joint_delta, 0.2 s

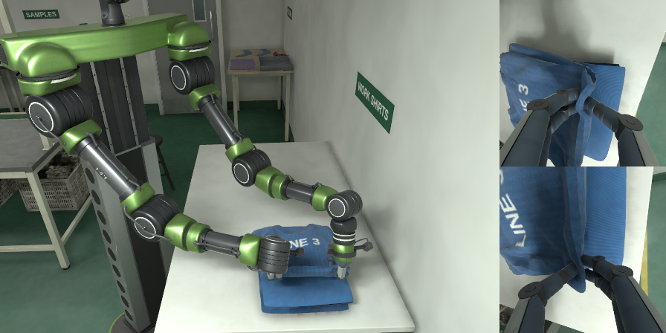R joints -19 37 57 57 -111 77, 563 82 122, -17 26 -95, 68 -67 -30, 1, tips 0 -14 144, 12 4 147, -12 5 146. L joints -1 40 59 15 -84 136, 694 212 125, -23 23 -95, 66 -68 -32, 1, tips 0 9 143, 12 -9 146, -12 -9 147. Torso joints 666. Base. Camera 1066 -532 927, -61 63 -49, 73 68 -3

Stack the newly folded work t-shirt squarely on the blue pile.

R512526428504505470499t500528484i500476485m500477487 L488524435484530503499t500474484i500524487m500526486 B500500500
